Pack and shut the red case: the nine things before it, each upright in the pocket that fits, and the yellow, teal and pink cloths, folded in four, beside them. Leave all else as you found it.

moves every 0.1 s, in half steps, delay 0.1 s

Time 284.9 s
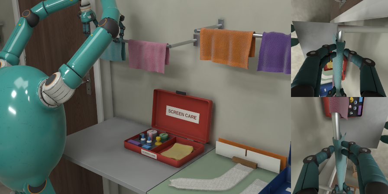C518 R463572729517597518435525428015t500480646i512512648m488511647e459549652 L426572762516597518566475571015t500518645i512485648m488486648e348544744

R501496502 L500494500
R503498501t500510497i500489496m500491497 L501496502
R504502503t500503499i500495498m500496499 L504500503
R504504503t500503499i500496498 L504504503t500496499i500505498m500506497
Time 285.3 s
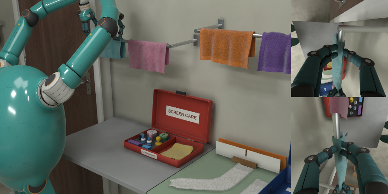C518 R463570729517597519435526428005t500485644i512507646m488507646e458549652 L426571761517597519565475571009t500515644i512489647m488489647e348543743

R504502503t500504499i500495498m500497499 L504504503t500497499m500506498
Rt500505498m500496498 L504502503t500496499i500504499
R503500501t500506498i500494498m500495498 Lt500495498i500505498
R503498501i500493498 L504502503t500494498i500506498m500507497
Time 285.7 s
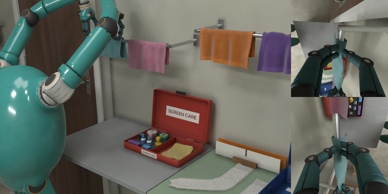C518 R463570728517597519435525428003t500486644i512506646m488506646e458549652 L426570761517597519565475571003t500512643i512491646m488492646e348543743

Rt500506498m500494498 L502500504m500508497
R502500504t500506498i500494498
R502498504i500494497m500494498 L504502503t500495498i500505498
L503500501i500505498
